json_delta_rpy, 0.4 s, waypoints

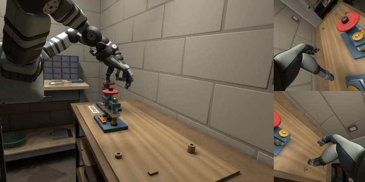R 387 -279 244, 0 0 -100, 97 -25 0, 60, tips 12 3 105, 20 76 105, 5 76 105, -9 34 55. L 540 17 223, 4 0 -100, -39 92 -1, 81, tips 12 13 102, 17 -89 104, 4 -92 104, -11 -93 101. Base. Camera 145 -887 353, 47 86 -19, 88 -47 6

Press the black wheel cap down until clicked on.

{"right": {"position": {"x": -4.0, "y": -24.9, "z": 3.4}, "rotation": {"roll": -0.3, "pitch": 0.1, "yaw": -0.1}, "grip": 0.74, "thumb": {"thumb_x": 0.1, "thumb_y": 0.3, "thumb_z": 0.0}, "index": {"index_x": 0.0, "index_y": 0.3, "index_z": 0.0}, "middle": {"middle_x": 0.3, "middle_y": -0.2, "middle_z": 0.0}, "ring": {"ring_x": 0.0, "ring_y": 0.0, "ring_z": -0.6}}, "left": {"position": {"x": 0.3, "y": -0.1, "z": -0.3}, "rotation": {"roll": -0.1, "pitch": 0.0, "yaw": 0.0}, "thumb": {"thumb_x": 0.0, "thumb_y": -0.7, "thumb_z": 0.1}, "index": {"index_x": 0.1, "index_y": -2.3, "index_z": -1.0}, "middle": {"middle_x": 0.0, "middle_y": 0.2, "middle_z": 0.2}, "ring": {"ring_x": 0.1, "ring_y": -0.2, "ring_z": -0.1}}}
